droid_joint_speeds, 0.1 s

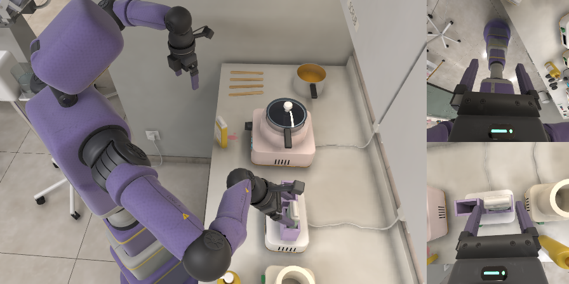R joints 35 91 -60 124 26 -69 -80, 319 -392 195, 50 -50 -71, -70 -71 1, 62. L joints 108 24 -85 97 106 -99 75, 332 29 354, 0 0 -100, 0 -100 0, 68. Torso joints 521. Camera -29 -554 946, 37 48 -80, 76 -64 -4

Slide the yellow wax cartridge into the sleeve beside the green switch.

[0.31, -0.14, 0.37, 0.72, 0.54, -1.06, 0.17, 0.18, -0.06, 0.76, 0.04, 0.20, -0.09, -0.16, -0.55, 0.00, 0.000]
